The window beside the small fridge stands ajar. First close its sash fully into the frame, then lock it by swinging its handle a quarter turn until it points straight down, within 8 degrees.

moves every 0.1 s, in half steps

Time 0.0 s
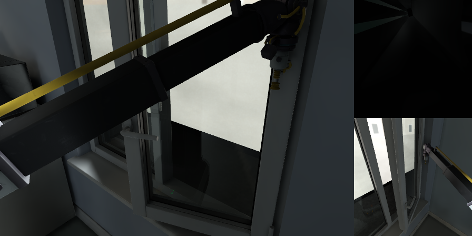C525 R561552407500600500593500462040e539512397

hold
R492500497502502498500
R482502495504508494500
R465504489507514490500
R447508488509520487500
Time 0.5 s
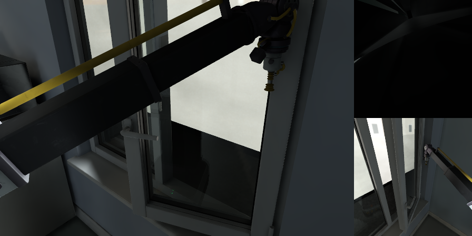C525 R557552406504600503590498457040e534513394

R432510491515524485500
R424512496519528485500
R424516502519528487500
R423518506521528488500
R423520510523528490500
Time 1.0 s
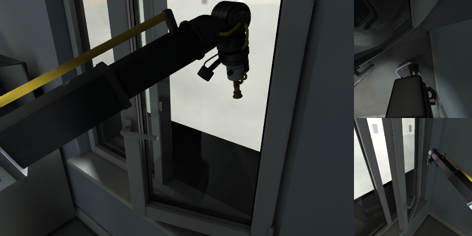C525 R535557405521596518574496433040e507519387

R423520512525526492500
R425520514527526494500
R424520518526526496500
R424522520528524496500
R426522523528524498500
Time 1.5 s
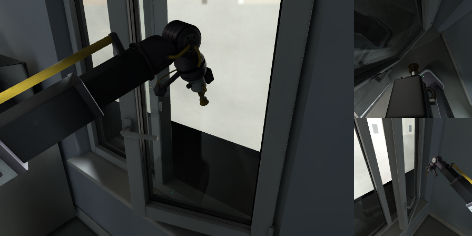C525 R514563410532588535557512418040e482528382

R424522522530524502500
R426522525530522504500
R426524527532520504500
R428522529532520506500
R427522531531518508500
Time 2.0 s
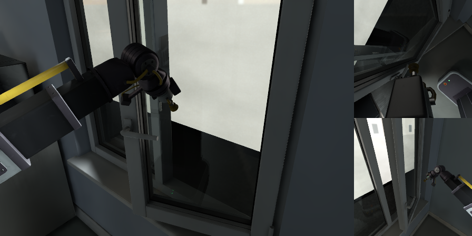C525 R494569417537578552538538416040e460539379

R425522532531516510500
R427524533531516512500
R427524535531516514500
R427524537531514516500
R429522537531512518500
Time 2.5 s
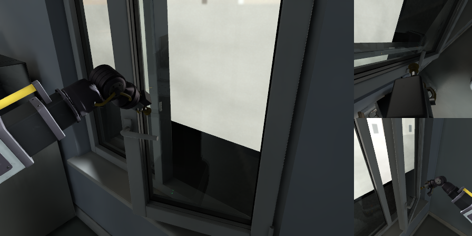C525 R475575426536565567520565426040e441550379

R429524541531510520500
R431524543530510522500
R431522543528510522500
R430522547528508524500
R434522547526506524500
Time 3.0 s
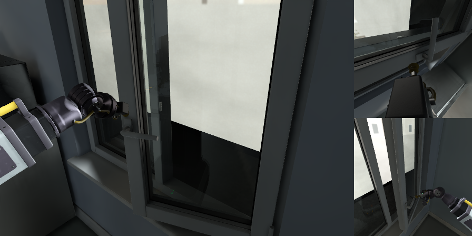C525 R456581438530552580498584446040e426561381

R442520546522506524500
R455514537519504519500
R468510528513502513500
R483506515508502507500
hold
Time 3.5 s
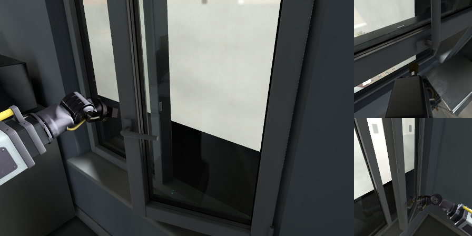C525 R447584446527545585485589457040e418567385

hold
R502500502
R507504511504500498500
R516510521510502497500
R525512536517504493500
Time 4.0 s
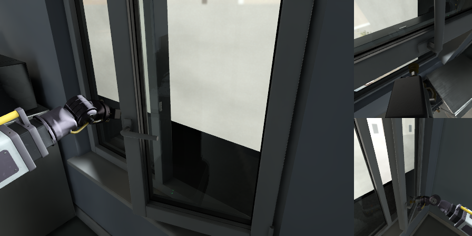C525 R449586449528540587486591462040e420569387

R528512548521506492500
R524510548519506491500
R519506542515504491500
R513500535513504493500
R512500531512506495500
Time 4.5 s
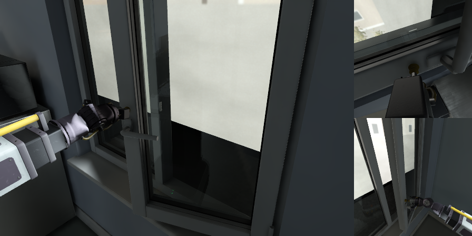C525 R454587460535525590491597477040e423577396

R513498537515508493500
R519500546515508491500
R522502552513510491500
R524500552513512493500
R524498550513514493500
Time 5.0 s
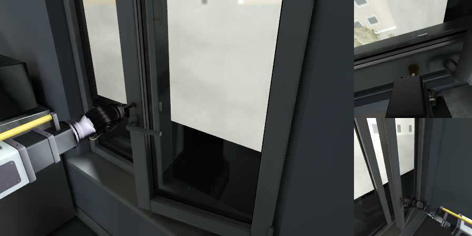C525 R459587471545510589497599490040e424582406

R524500548513514493500
R524500548513514493500
R524500548511514493500
R525500546509516493500
R527502546508518495500
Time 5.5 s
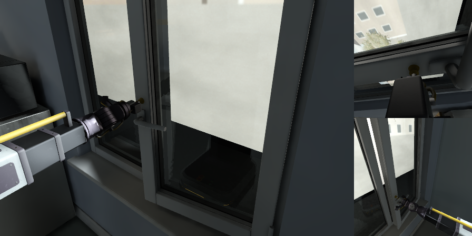C525 R466587483557498582503600501040e425587420

R527502544508520495500
R527502544506518496500
R527502542506518496500
R525500540504518496500
R523500536504518498500
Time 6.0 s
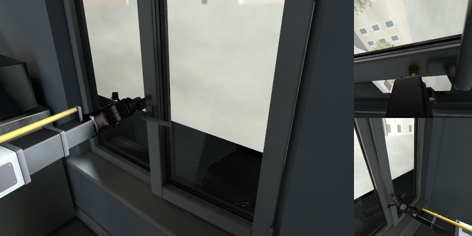C525 R472587492569492572507600505040e426590435

R522500532504514498500
R520500528502510498500
R518500525502506500500
R516500521
R513500519
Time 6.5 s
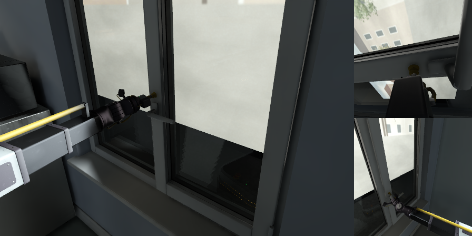C525 R477587498575490565508599507040e429591445

R511500515500500500500
R511500515
R511500513
R509500513
R507500511
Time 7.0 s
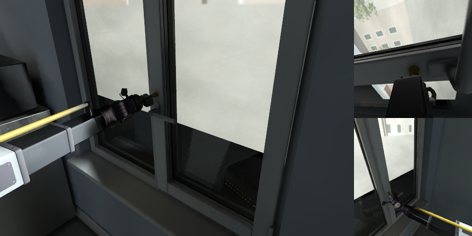C525 R479587500575490565508599507040e431591447

hold
R503502508500500500500
hold
R501502508
R496502498
R489502483
R495500464
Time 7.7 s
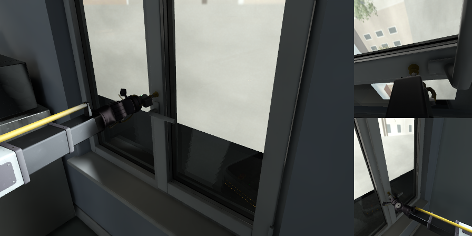C525 R477588499575490565508599507040e429591445

R506500448
R526502444
R544506449
R551512456
R553516458
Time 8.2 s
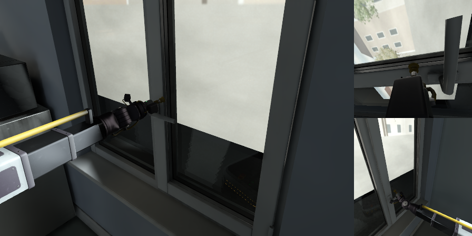C525 R484589487575490565508599507040e436593433

R553524462
R549532468
R534542476
R519544485
R508540497
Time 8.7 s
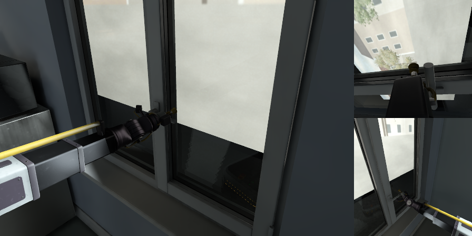C525 R496597478575490565508599507040e445600427

R504534502
R502536504
R501552508
R497566512
R491572515
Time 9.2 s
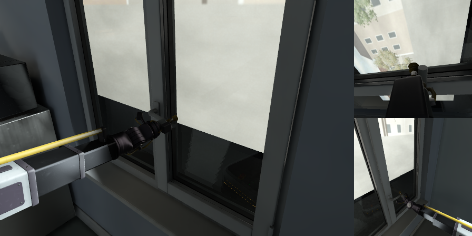C525 R496606478576490565507600507040e445607427

R484574521
R480574527
R474568530
R467566538
R461562543
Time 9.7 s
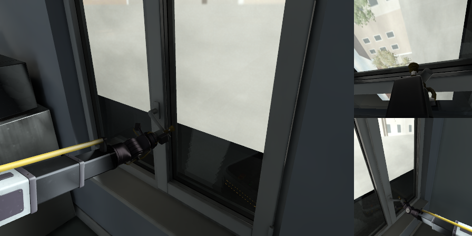C525 R492619481575491565507600507040e442618431

R454556549
R450548550
R448540552
R448530552
R452522551
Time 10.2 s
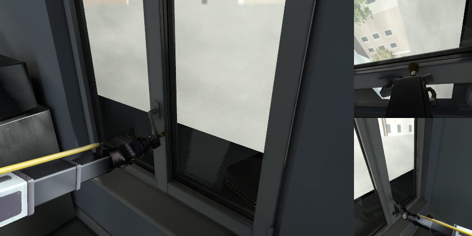C525 R483627489575491566506600507040e435625437

R456514547
R459510541
R463508535
R467506534
hold
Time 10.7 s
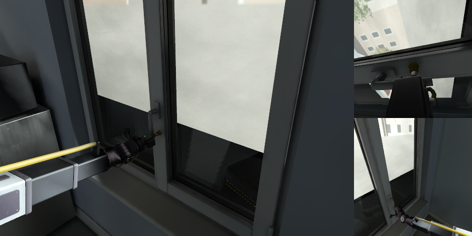C525 R478629493574490566507600507040e430627441

hold
hold
R487502517
R495502508
R511500489
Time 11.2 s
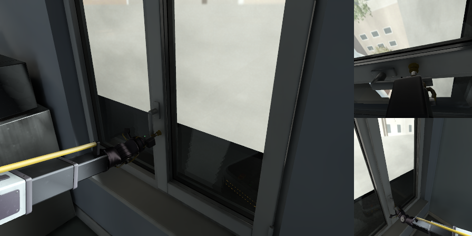C525 R478629493574490567507600507040e431627440

R519496467
R504486444
R483476433
R465470431
R459470437
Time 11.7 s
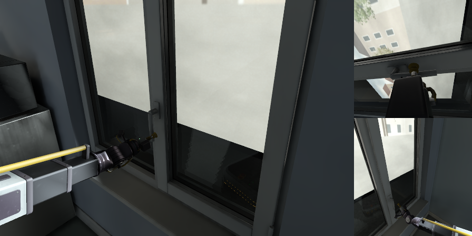C525 R474624478575490565508599507040e427623428

R460472445
R463476455
R470484470
R479490480
R488494493
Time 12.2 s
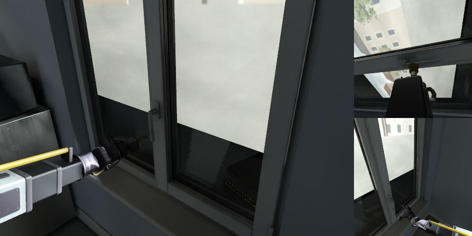C525 R467619469575490565508599507040e419617417

R494498500
hold
hold
hold
hold
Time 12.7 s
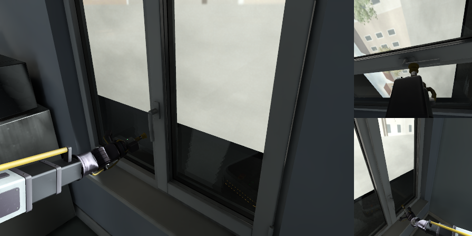C525 R466618469575490565508599507040e418617416

hold
hold
hold
hold
hold
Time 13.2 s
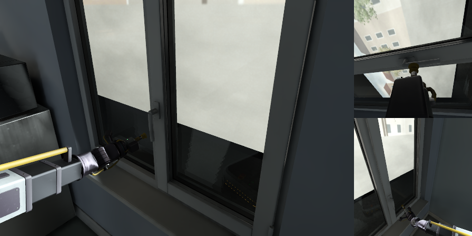C525 R466618469575490565508599507040e418617416

done
